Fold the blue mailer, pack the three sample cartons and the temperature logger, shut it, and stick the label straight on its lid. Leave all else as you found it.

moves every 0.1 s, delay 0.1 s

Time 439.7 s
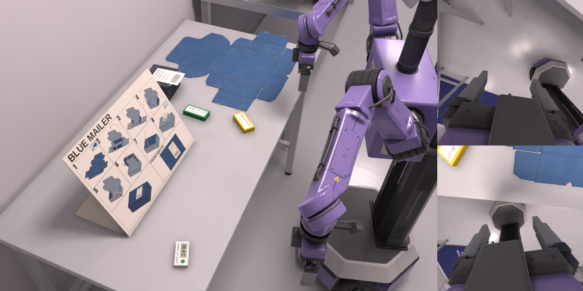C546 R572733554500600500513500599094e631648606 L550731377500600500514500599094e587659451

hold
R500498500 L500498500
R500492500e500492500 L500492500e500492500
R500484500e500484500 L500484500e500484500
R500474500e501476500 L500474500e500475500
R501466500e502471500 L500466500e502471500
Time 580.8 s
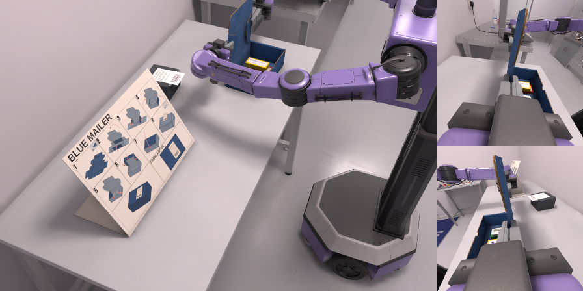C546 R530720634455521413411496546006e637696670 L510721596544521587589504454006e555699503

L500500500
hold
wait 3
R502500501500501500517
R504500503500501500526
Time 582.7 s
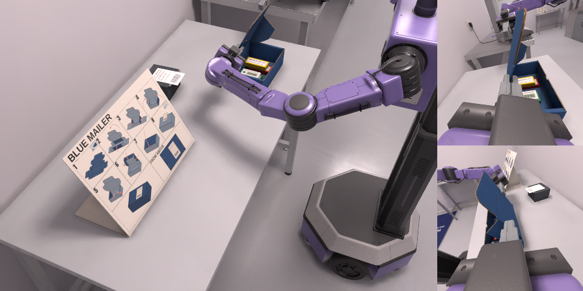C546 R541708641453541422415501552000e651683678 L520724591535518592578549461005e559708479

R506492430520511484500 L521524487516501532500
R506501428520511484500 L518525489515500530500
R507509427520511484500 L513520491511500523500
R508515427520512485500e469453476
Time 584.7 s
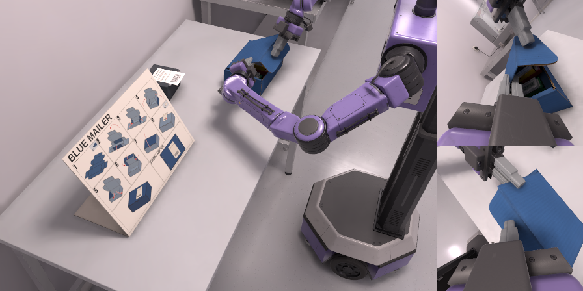C546 R550732592456585470443499582000e632654660 L528733587530513595548584473007e565716471

R487514508500514499500
R486514509500513499500 L501497500
R490516507 L504499499503501501500
R495518505 L506502498505502504500
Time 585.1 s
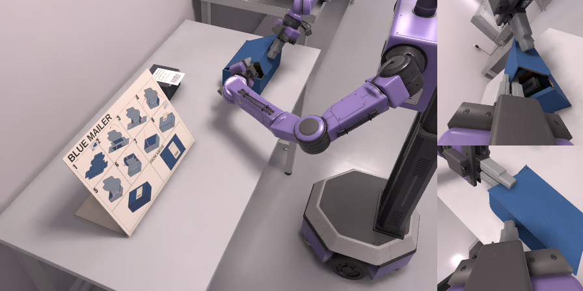C546 R547734593452584476455500589000e629653658 L527733587528514595548584474008e566716470

R500520501 L508505498507502507500
R503517499500500499500 L508510498506502509500
R506515497500498499500 L508511498506502510500
R507512497500496499500 L508511498506502510500
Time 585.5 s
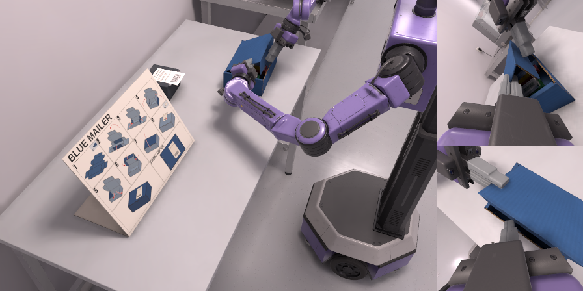C546 R547739594452585477457500590000e628654657 L528735586527510596541589479005e567719470

R505509497 L507509498
hold
R500502500 L504504499501502502500
hold
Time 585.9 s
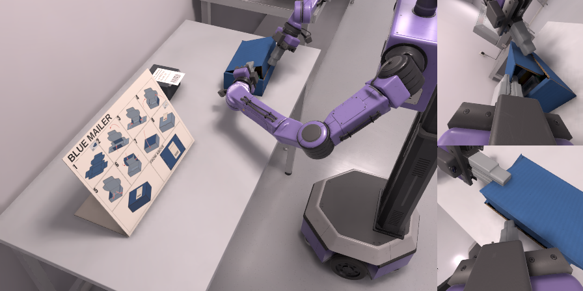C546 R549742593453585476454500589000e627655657 L529736585527507596534593483005e569721469

L503503500
hold
R500498500
R506491497500498501500
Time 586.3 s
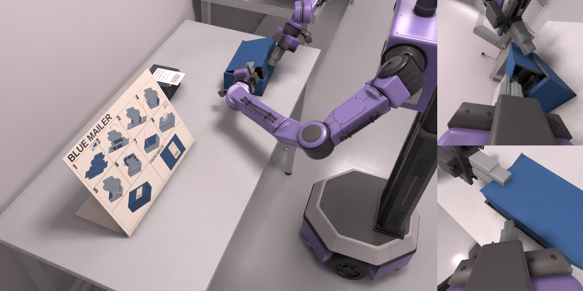C546 R549742593453585475454500589000e627655657 L529737585527507596533593484005e569721470

R513481495500496501500
R513467497500490501500e520494513
R507458505500485500500e523501519
R488462525500481500500e520518525
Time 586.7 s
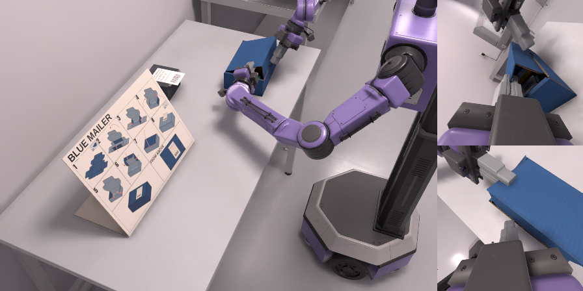C546 R552736592454585473450500586000e632653660 L530737585528507596533593484005e569721470

R469472545500478500500e512533525
R464489550499478500500
R469502543499480500500
R483511526499486500500 L501504500
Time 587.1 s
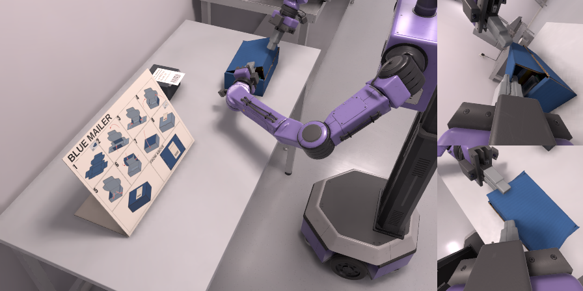C546 R545728603461585464432500574000e635663667 L530737585528507596533593484005e569721470

R494514512500492500500 L501504500500500501519
R500512504
L501502500
L501501500500500501500
